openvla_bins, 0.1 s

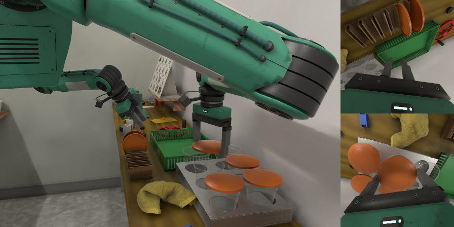R 118 94 804, 0 97 25, -62 -19 76, 102. L -106 28 1024, 49 70 51, 15 -64 75, 26. Base. Camera 452, 0 -97 -23

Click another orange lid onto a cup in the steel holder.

128 128 128 128 128 128 213 125 129 134 120 118 134 60 128 128 128
